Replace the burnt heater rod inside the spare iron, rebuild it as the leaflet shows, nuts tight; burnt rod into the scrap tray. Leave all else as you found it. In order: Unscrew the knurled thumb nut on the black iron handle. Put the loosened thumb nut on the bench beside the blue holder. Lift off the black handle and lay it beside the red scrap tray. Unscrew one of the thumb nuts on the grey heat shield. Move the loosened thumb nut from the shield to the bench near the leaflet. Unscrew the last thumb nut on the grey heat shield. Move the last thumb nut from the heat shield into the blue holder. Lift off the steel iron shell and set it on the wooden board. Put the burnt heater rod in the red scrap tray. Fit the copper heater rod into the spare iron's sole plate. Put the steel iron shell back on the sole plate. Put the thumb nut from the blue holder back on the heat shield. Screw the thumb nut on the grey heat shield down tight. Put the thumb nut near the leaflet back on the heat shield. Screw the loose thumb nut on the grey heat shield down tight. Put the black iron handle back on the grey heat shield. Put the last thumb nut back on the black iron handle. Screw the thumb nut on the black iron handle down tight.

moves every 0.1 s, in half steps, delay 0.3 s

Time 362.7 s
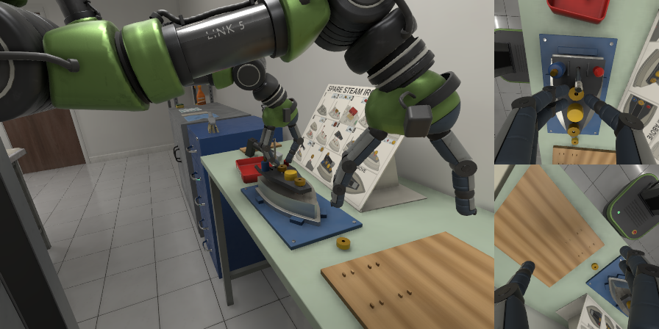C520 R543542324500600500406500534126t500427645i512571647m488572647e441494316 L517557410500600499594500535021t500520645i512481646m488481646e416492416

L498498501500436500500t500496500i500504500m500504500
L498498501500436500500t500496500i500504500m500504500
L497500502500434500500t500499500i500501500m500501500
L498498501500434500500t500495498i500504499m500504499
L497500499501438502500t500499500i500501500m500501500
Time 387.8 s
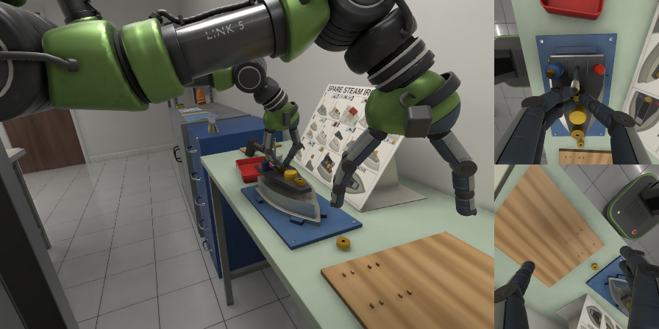C520 R543542324500600500406500534126t500427645i512571647m488572647e442494316 L517559410499600500599501517003t500512646i512491646m488492646e416492416

L497494499499388498500i500501499m500501499
L499496498502370499500
L502498499502360499500
L503498501502358499500
L503504501502390499500
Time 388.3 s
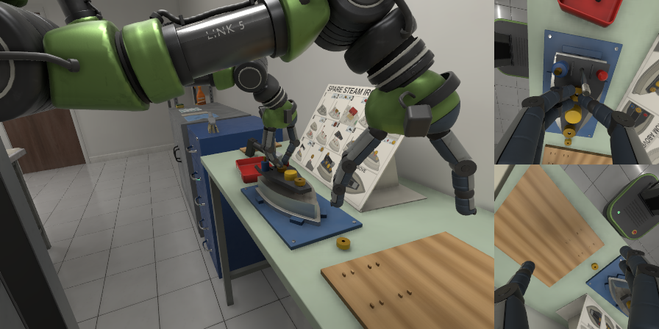C520 R543542324500600500406500534126t500427645i512571647m488572647e442494316 L517558410499600499587501550003t500510645i512490647m488490647e416492415

L501512502503438501500
L498512501503512501500
L496510500500576500500
L494508501500620500500t500501501
L494508501500638500500
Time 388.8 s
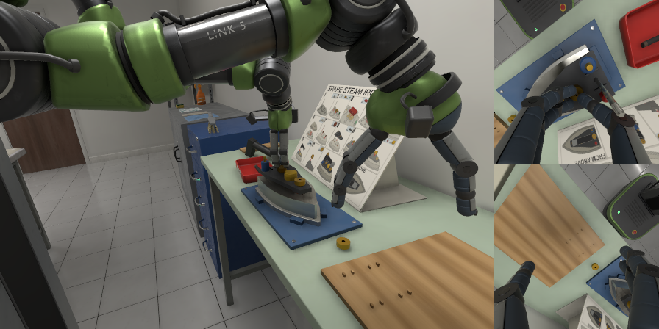C520 R543542324500600500406500534126t500427645i512571647m488572647e442494316 L518559410500600500529500596002t500510645i512491646m488490646e429488411

L494508501500638500500i500499501
L497508502500632500500
L498504501501610497500t500502501
L497496502501572497500
L497490502499518498500
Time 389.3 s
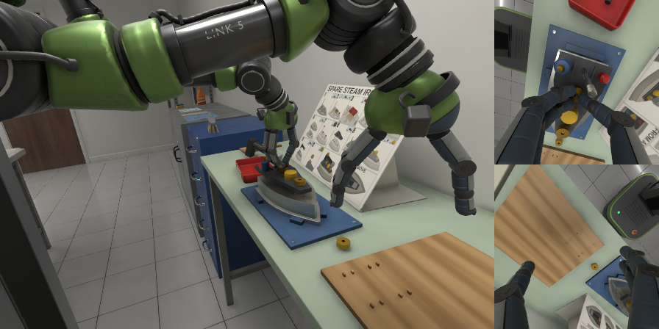C520 R543542324500600500406500534126t500427645i512571647m488572647e442494316 L517559410499600500590501544002t500510645i512491646m488491646e418491415

L498490501499460498500t500502501
L498492501499414498500t500500501
L499496498499382498500t500499500
L500498500502366499500
L502496499502358499500
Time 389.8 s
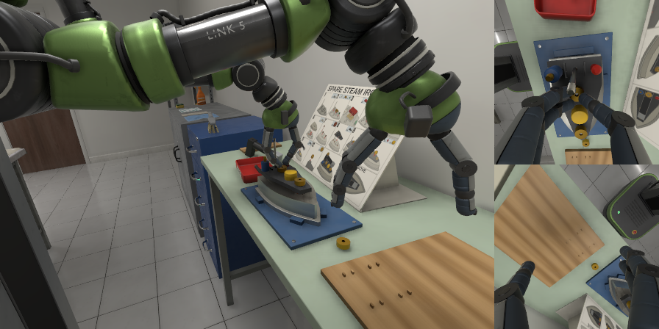C520 R543542324500600500406500534126t500427645i512571647m488572647e442494316 L517558411499600500596501529004t500512646i512490647m488491646e415492416

L503498501502362499500
L501506502503400498500
L500514500502452499500
L497514499501526502500
L496510500500586500500
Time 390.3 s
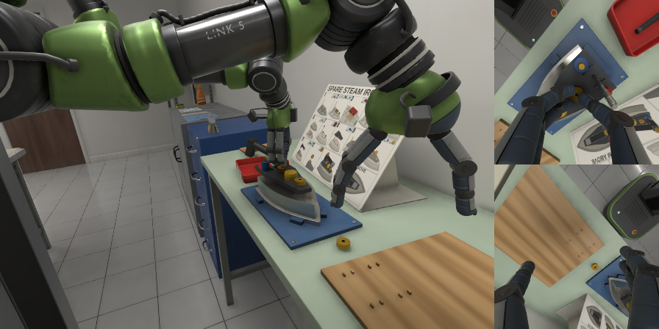C520 R543542324500600500406500534126t500427645i512571647m488572647e441494316 L517558410500600499541501591003t500511646i512490647m488491646e425489412

L496510500498624501500
L496510500500640500500
L496510500500638500500
L496510500499632498500
L497504502499602498500
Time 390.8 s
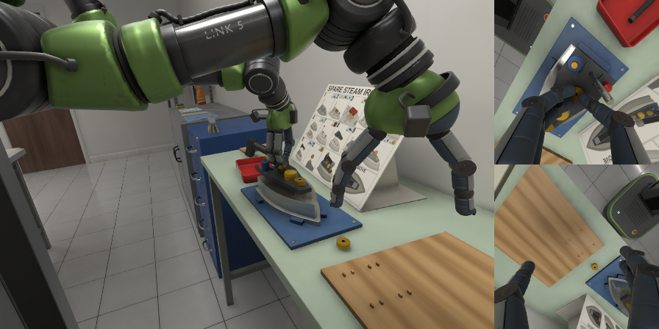C520 R543542324500600500406500534126t500427645i512571647m488572647e441494316 L518558410499600500568501573003t500511645i512491647m488491646e423490413

L497494502501562497500
L497492502i500500499
L497490502499510498500
L498492501i500500499
Li500500501
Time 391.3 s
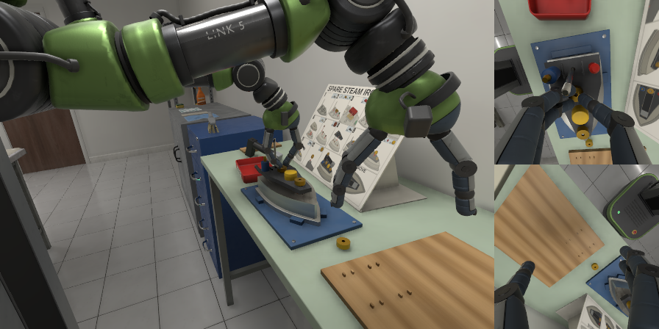C520 R543542324500600500406500534126t500427645i512571647m488572647e442494316 L517558410499600501600501508003t500511646i512490647m488491646e415492416

Li500500501
hold
L498498501500492500500
L497500499500458500500
L497500499500422500500
L497500499500390500500
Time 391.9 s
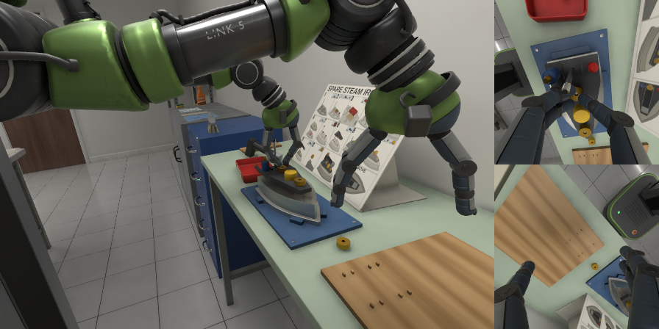C520 R543542324500600500406500534126t500427645i512571647m488572647e441494316 L517557411500600500600500506003t500511646i512490647m488491646e414492417

L500498500502370499500
L502498499502360499500
L503496501503356498500
L501502502503386498500
L499512503
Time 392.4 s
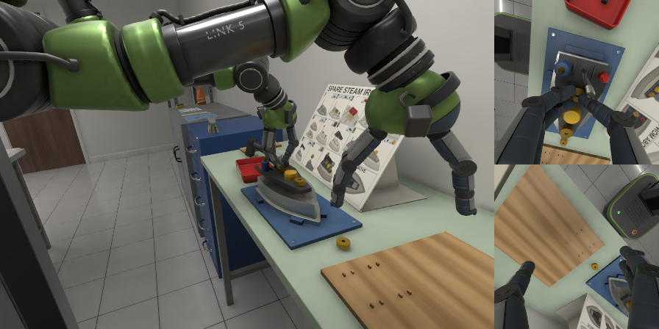C520 R543542324500600500406500534126t500427645i512571647m488572647e441494316 L517558410499600499583502556003t500511646i512490647m488490646e418491415

L497514499501504502500
L497510499500570500500
L496508500498616501500
L495508503500638500500i500499501m500499501
L495508503500640500500i500498501
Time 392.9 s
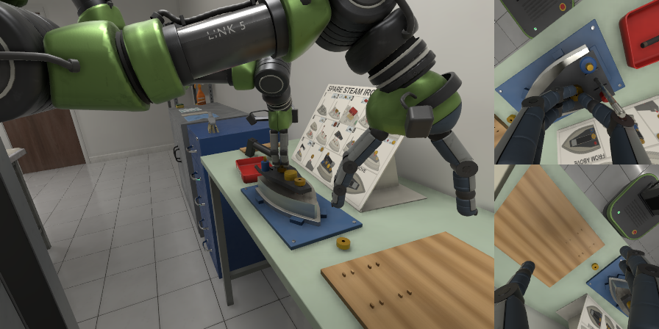C520 R543542324500600500406500534126t500427645i512571647m488572647e441494316 L518559410500600500530500595003t500511646i512491646m488491646e429487411

L495508503501634497500m500498501
L496504505501614497500t500498499
L496496505500574496500
L498490504501524497500i500497501
L498490504501464497500m500498501
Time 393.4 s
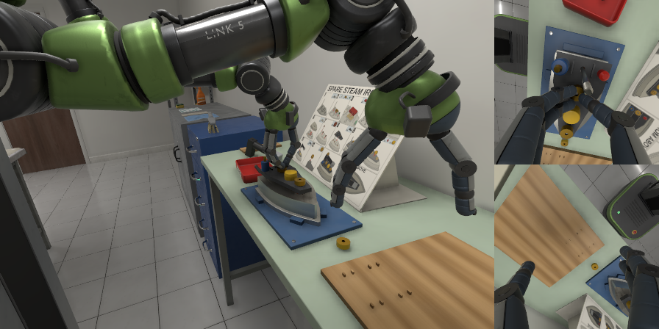C520 R543542324500600500406500534126t500427645i512571647m488572647e442494316 L518559410498600499593502537003t500512646i512492646m488491646e417491415

L498492501500418500500i500499500
L497494499500384500500i500501500m500501500
L499496498502368499500t500501500m500501500
L502496499502358499500
L503498501503360498500
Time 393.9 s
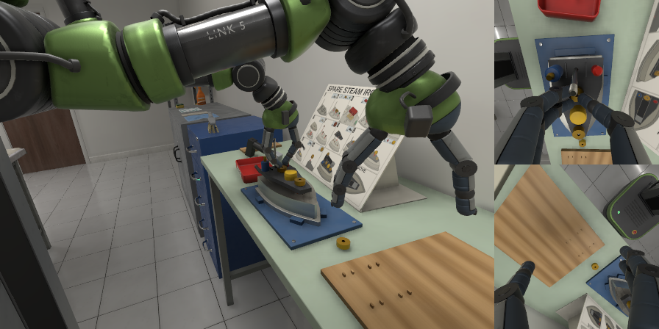C520 R543542324500600500406500534126t500427645i512571647m488572647e442494316 L517558411499600500596501527003t500510645i512489647m488490647e415492416

L503504501503396498500
L500512500502446499500
L497514499500518500500
L496510500500580500500
L494510501500622500500m500499500
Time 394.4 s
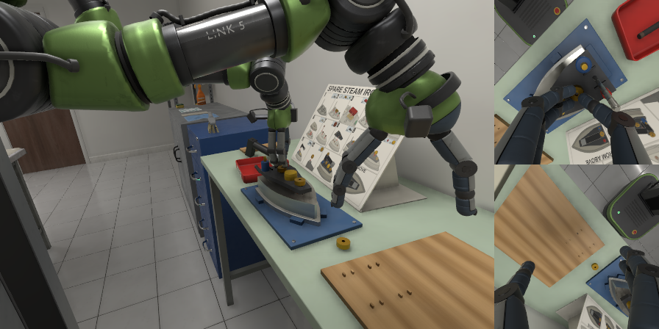C520 R543542324500600500406500534126t500427645i512571647m488572647e442494316 L518558410500600500536500593003t500511645i512490647m488491647e427488412

L495510503500640500500t500500501
L495508503500638500500
L495508503500632500500
L497504502501606497500t500500501
L497496502501566497500
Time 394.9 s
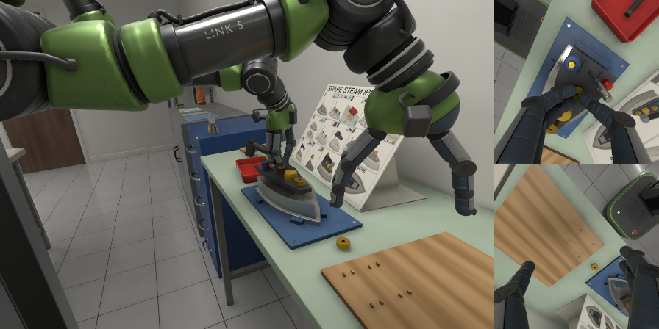C520 R543542324500600500406500534126t500427645i512571647m488572647e442494316 L518559410499600499574501567003t500511645i512491646m488491646e421490414

L497490502501512497500
L496492500499454498500
L497492499499410498500
L499496498500380500500
L502496499500366500500
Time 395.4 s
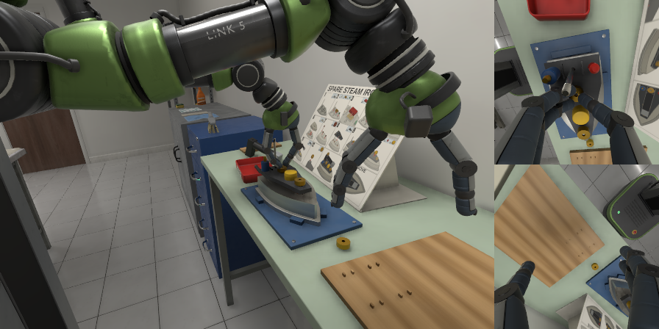C520 R543542324500600500406500534126t500427645i512571647m488572647e442494316 L517558410500600501600500510003t500511646i512490647m488491646e414492417

L503496501502358499500
L503498501503364498500
L501506502503404498500
L498514501502458499500
L497514502500532500500
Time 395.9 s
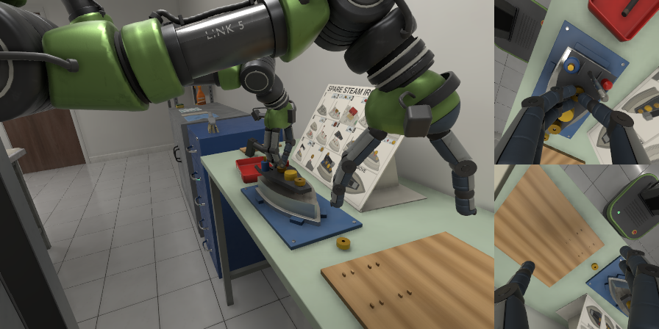C520 R543542324500600500406500534126t500427645i512571647m488572647e441494316 L517558410499600499563502577003t500511646i512490647m488490646e422490413

L496510500498590501500t500501500
L496510500499628503500
L496510500500640500500
L496510500500638500500
L496508500499630498500
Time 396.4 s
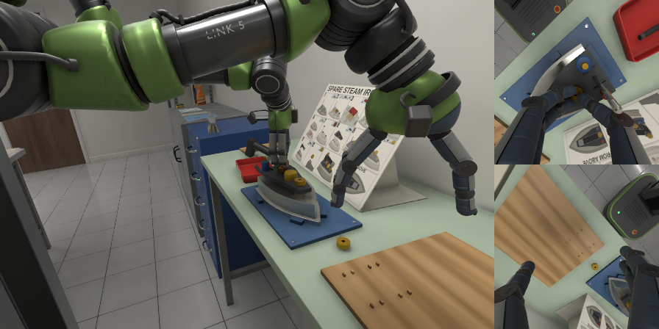C520 R543542324500600500406500534126t500427645i512571647m488572647e441494316 L518559410500600500546500589002t500510645i512490647m488490646e426489412

L497502502501600497500t500501501
L497494502
L497490502499526498500
hold
hold
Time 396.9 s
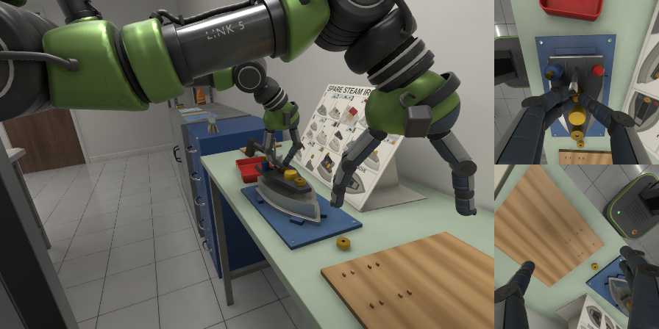C520 R543542324500600500406500534126t500427645i512571647m488572647e442494316 L518559410499600500599501517003t500510645i512491646m488491646e415492416

hold
Lt500499500
hold
L497498499499488498500
L497500499500454500500
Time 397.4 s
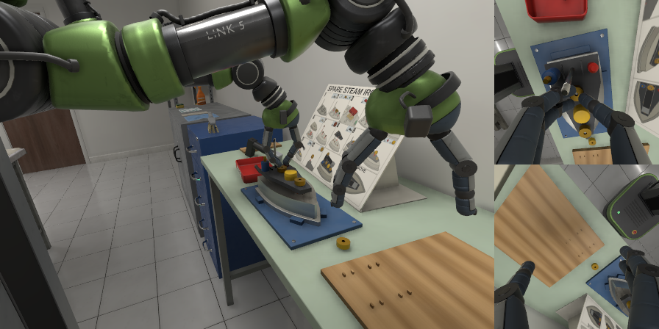C520 R543542324500600500406500534126t500427645i512571647m488572647e441494316 L517558411499600500600501506004t500511646i512491647m488491646e414492417

L497500499500418500500
L500498500500386500500
L500498500502368499500
L502498499502360499500
L503498501503358498500
L501504502503392498500
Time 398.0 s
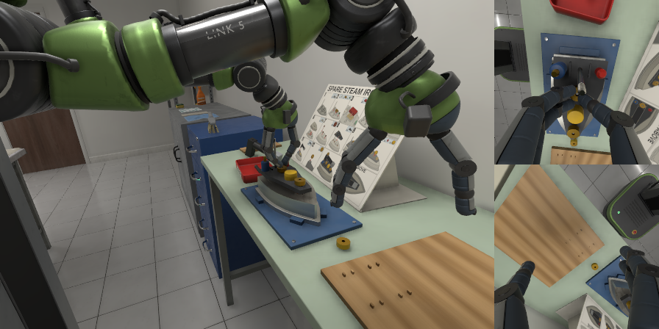C520 R543542324500600500406500534126t500427645i512571647m488572647e441494316 L517558410499600499591501542003t500510646i512491647m488491646e416492415

L499512503
L496514500501512502500
L496510500501574502500t500501500
L495510499499620503500
L495510499498638501500
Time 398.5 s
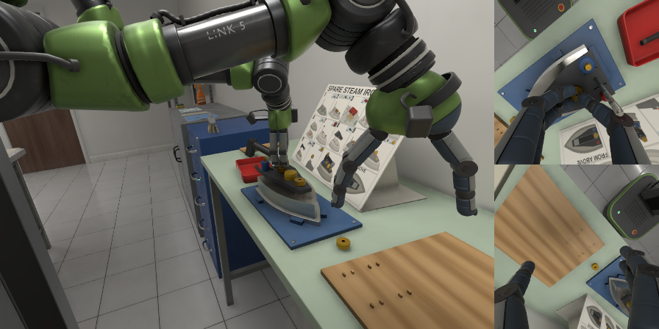C520 R543542324500600500406500534126t500427645i512571647m488572647e441494316 L518559411501600500529500596002t500510645i512491647m488491646e428488411

L496510500500640500500
L494510501499634498500
L497504502501610497500
L497496502499570498500
L497492502499518498500i500499500
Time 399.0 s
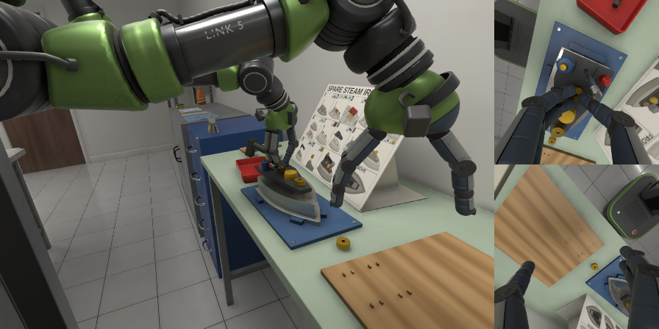C520 R543542324500600500406500534126t500427645i512571647m488572647e442494316 L518559410499600500585501553003t500511645i512491646m488491646e419491414

L496490500499460498500
L497492499499414498500
L497494499500382500500
L500498500502366499500
L503498501502358499500
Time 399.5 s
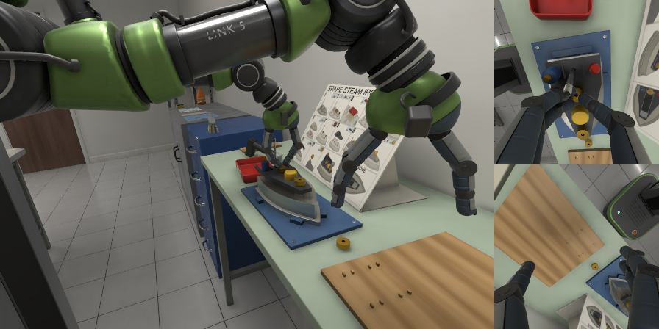C520 R543542324500600500406500534126t500427645i512571647m488572647e442494316 L517558410499600500599501516004t500511646i512490647m488491646e415492416

L503498501503362498500
L503504501503400498500
L500512500502452499500
L497514499500526500500
L496508500498586501500
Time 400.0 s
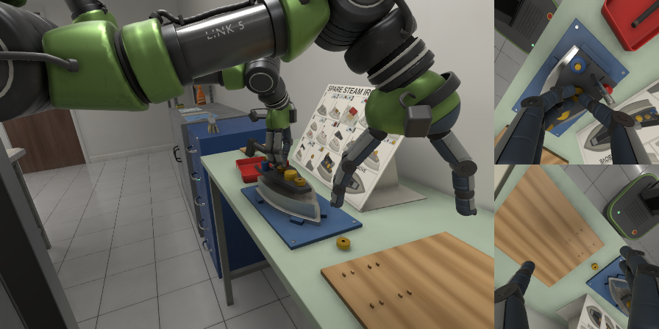C520 R543542324500600500406500534126t500427645i512571647m488572647e441494316 L517558410500600499548501587004t500511646i512490647m488491646e425489412

L494508501501624502500i500500501
L495508503500640500500t500499500
L495508503502638499500m500498501
L496508505501632497500
L497502506501602497500m500497501
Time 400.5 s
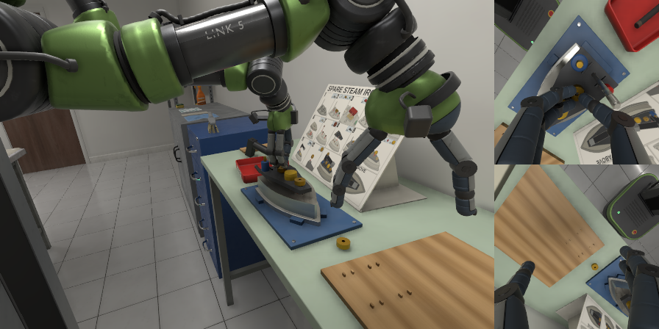C520 R543542324500600500406500534126t500427645i512571647m488572647e441494316 L518559410500600499561501579003t500512646i512491646m488492646e423490413

L497492506500562496500t500498499
L499490505501504497500i500499502m500497502
L497490502499448498500m500499501
L497492499500406500500i500499500m500501500
L499496498500380500500i500500499
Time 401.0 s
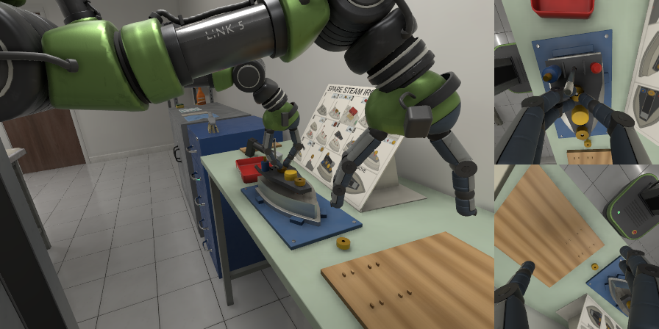C520 R543542324500600500406500534126t500427645i512571647m488572647e442494316 L517559410499600500600501509004t500512646i512491647m488490646e414492417

L502496499502364499500t500501500
L503496501503356498500
L503498501503368498500
L501508502503408498500
L500514500502466499500
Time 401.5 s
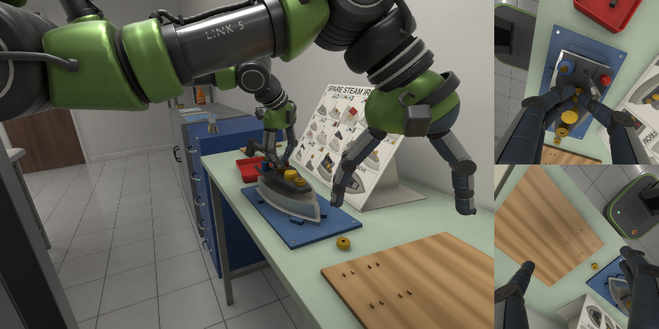C520 R543542324500600500406500534126t500427645i512571647m488572647e441494316 L517558410499600499577502564003t500510645i512490647m488490647e420491414

L497512499500538500500
L496510500500596500500
L494510501500630500500
L495510503500640500500t500500501
L495508503500638500500
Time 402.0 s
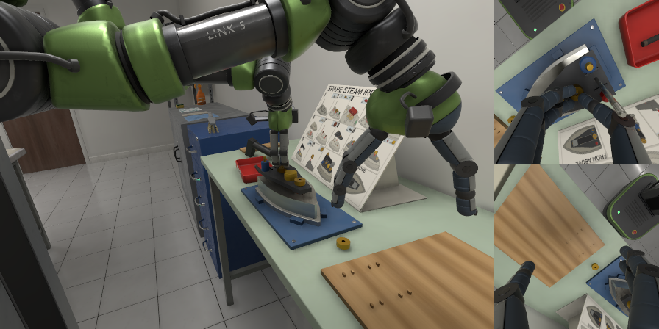C520 R543542324500600500406500534126t500427645i512571647m488572647e441494316 L518559410500600500541500591003t500511645i512490646m488491646e426489412

L495508503502628499500
L497502502501594497500m500498500
L497492502501554497500
L497490502499524498500t500501501
Lm500500501
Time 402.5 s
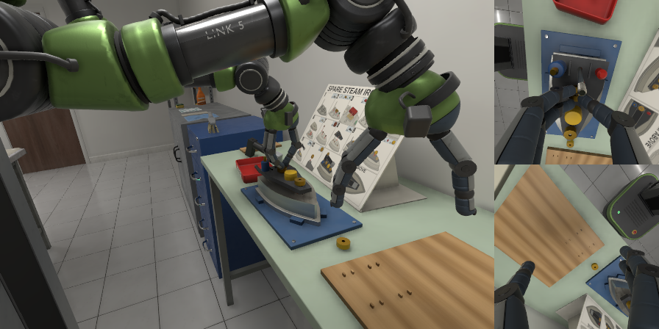C520 R543542324500600500406500534126t500427645i512571647m488572647e442494316 L518559410499600500596501529002t500510645i512490646m488491646e416492416

Lm500501500
hold
hold
hold
L497498499500462500500
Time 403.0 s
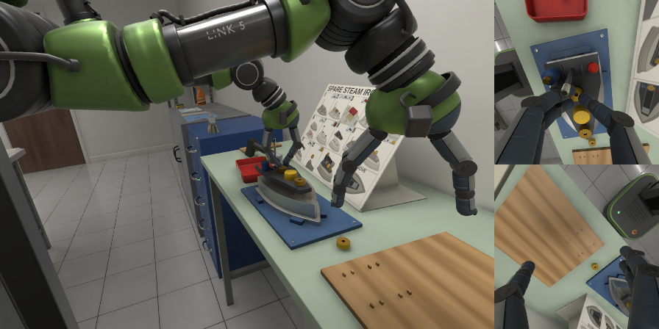C520 R543542324500600500406500534126t500427645i512571647m488572647e442494316 L517558411500600500600500506004t500511646i512490647m488490647e414492417

L497500499500422500500
L499500498500388500500
L500498500502370499500
L502498499502360499500
L503496501503356498500
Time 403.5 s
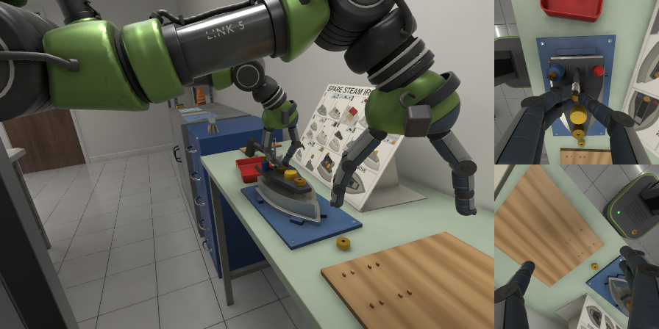C520 R543542324500600500406500534126t500427645i512571647m488572647e441494316 L517558410499600500595501530004t500511646i512490647m488490646e415492416

L501502502503382498500
L499510503502428499500
L498514501500496500500
L497510499500564500500
L496510500501612502500t500499499
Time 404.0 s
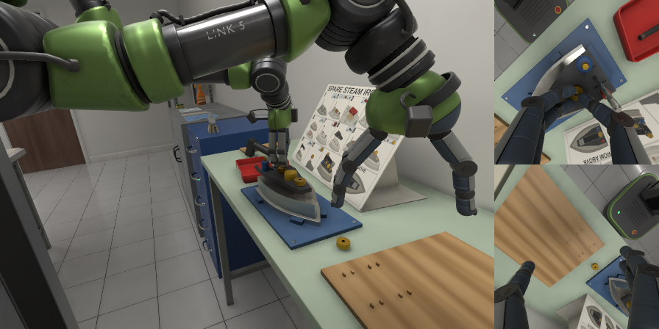C520 R543542324500600500406500534126t500427645i512571647m488572647e442494316 L518558410500600500534500594004t500511646i512490647m488490646e427488412

L494508501500636500500i500500501
L495508503500640500500i500500501
L496508505501636497500m500498501
L496504505501618497500t500497499
L496496505500578496500
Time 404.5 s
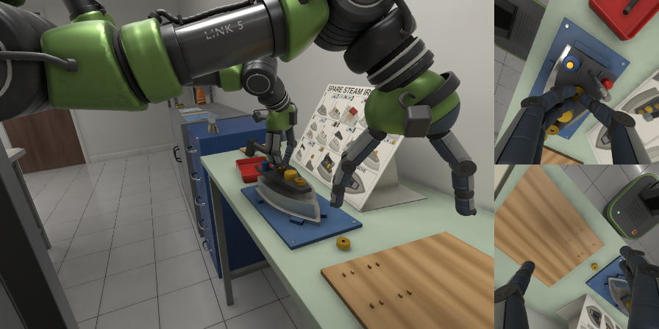C520 R543542324500600500406500534126t500427645i512571647m488572647e441494316 L518559410499600499577501564004t500512646i512491646m488492646e422490413

L499490505501530497500m500497501
L498490504501470497500t500497499i500499501m500497501
L497492502499422498500t500497499m500499500
L497494499500388500500t500500501m500501500
L499496498502368499500t500501501
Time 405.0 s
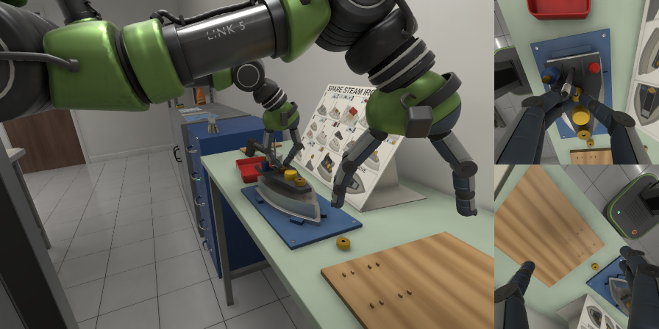C520 R543542324500600500406500534126t500427645i512571647m488572647e442494316 L518559410499600500599501510003t500511645i512490647m488490647e415492417

L502496499502358499500
L503498501503358498500
L503504501503392498500
L501512502
L497514499500512500500
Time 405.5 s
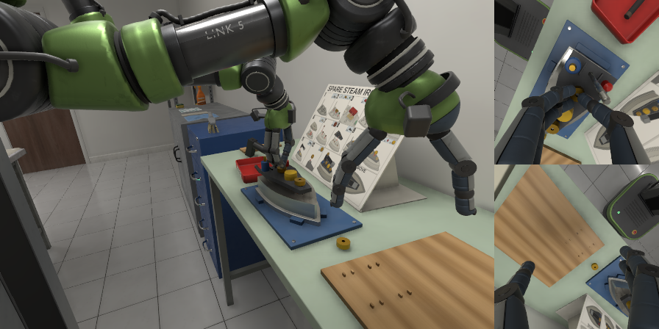C520 R543542324500600500406500534126t500427645i512571647m488572647e441494316 L517558410499600499560501580003t500510646i512490647m488490647e421490413

L496510500500574500500t500501500
L496510500498620501500
L496510500501638502500
L497510502500640500500i500499500
L495510503499634498500
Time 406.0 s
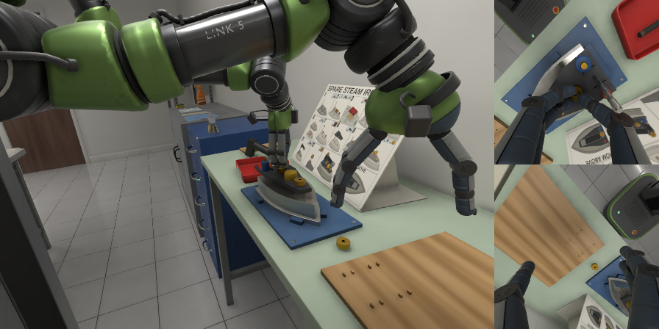C520 R543542324500600500406500534126t500427645i512571647m488572647e441494316 L518559410500600500550500587003t500510645i512491647m488490647e427488412

L495504503499610498500
L495496503501570497500t500501501
L497492502501516497500
L498492501499460498500
L499492498499414498500
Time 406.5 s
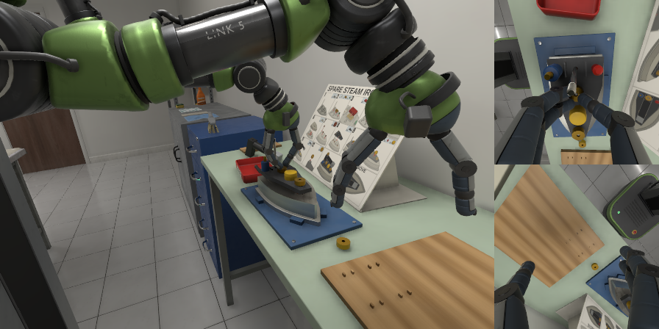C520 R543542324500600500406500534126t500427645i512571647m488572647e442494316 L518559410499600500599501515003t500510645i512490646m488491646e416492416

L499494498500384500500
L499496498502366499500
L503496501502358499500
L503498501503362498500
L501506502503400498500
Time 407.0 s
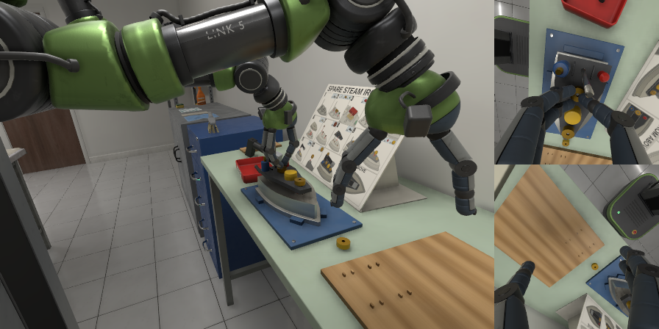C520 R543542324500600500406500534126t500427645i512571647m488572647e441494316 L517558410499600499585502553004t500511646i512490647m488491647e417492415

L498514501502452499500
L497514499500526500500
L496510500500584500500
L497508502500624500500i500500501
L495508503500640500500t500499499m500498501
